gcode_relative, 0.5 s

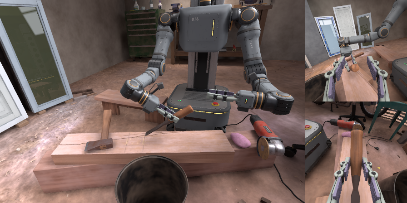R 543 -61 359, -20 79 -58, 95 30 8, 31. L 508 88 468, -9 -100 3, -98 8 -17, 60. Camera 1164 88 741, -84 -33 -43, -34 94 -5

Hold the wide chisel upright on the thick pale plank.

T1 G91 G1 X-5.1 Y-15.6 Z50.5 A18.2 B6.6 C-3.1 S0.0
T2 G91 G1 X19.8 Y-58.3 Z10.4 A-3.5 B0.9 C-6.7 S60.3
